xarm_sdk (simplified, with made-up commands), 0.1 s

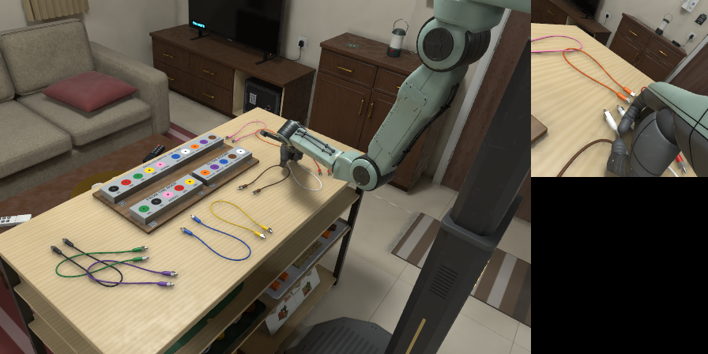R 591 -199 17, 15 -2 -99, 22 -97 6, 3, tips 22 40 128, 24 72 130, 8 53 83, -14 48 76. Base. Camera -179 964 931, 49 -65 -58, -76 -64 9
arm.set_servo_cartesian([591.4, -199.3, 17.4, 176.7, -8.0, 13.2])
arm.set_gripper_position(22)
arm.move_thumb(22.1, 40.0, 128.5)
arm.move_index(24.1, 71.5, 130.2)
arm.move_middle(8.2, 52.6, 83.3)
arm.move_ring(-13.7, 48.1, 76.1)
base.move(0.0, 0.0, 0.0)

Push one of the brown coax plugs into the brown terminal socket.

arm.set_servo_cartesian([591.9, -187.6, 36.3, 177.4, -8.2, 15.6])
arm.set_gripper_position(52)
arm.move_thumb(22.2, 38.5, 128.7)
arm.move_index(23.2, 75.2, 130.5)
arm.move_middle(8.2, 52.6, 89.3)
arm.move_ring(-13.7, 48.3, 79.4)
